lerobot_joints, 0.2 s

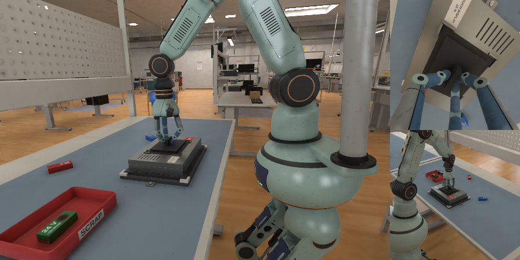R joints 0 16 120 1 38 10, 393 6 942, -2 2 -100, 98 -19 -2, 6, tips 0 -18 145, 4 5 145, -7 5 143. Torso joints 275. Base. Camera 271 679 1169, 3 -96 -27, -100 -3 -2
{"j1.pos": -0.3, "j2.pos": 15.9, "j3.pos": 119.5, "j4.pos": 1.5, "j5.pos": 37.7, "j6.pos": 10.0, "grip.pos": 4, "thumb_x.pos": 0.0, "thumb_y.pos": -17.6, "thumb_z.pos": 145.5, "index_x.pos": 3.8, "index_y.pos": 4.9, "index_z.pos": 144.9, "middle_x.pos": -7.4, "middle_y.pos": 4.9, "middle_z.pos": 143.5, "t1.pos": 275.2, "forward.pos": 0.0, "left.pos": 0.0, "turn_left.pos": 0.0}

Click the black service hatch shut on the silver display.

{"j1.pos": -0.4, "j2.pos": 15.7, "j3.pos": 119.5, "j4.pos": 1.4, "j5.pos": 37.7, "j6.pos": 10.2, "grip.pos": 0, "thumb_x.pos": 0.0, "thumb_y.pos": -13.6, "thumb_z.pos": 143.3, "index_x.pos": -1.0, "index_y.pos": 1.5, "index_z.pos": 141.7, "middle_x.pos": -2.7, "middle_y.pos": 2.6, "middle_z.pos": 141.0, "t1.pos": 275.6, "forward.pos": -0.2, "left.pos": 0.0, "turn_left.pos": 0.0}
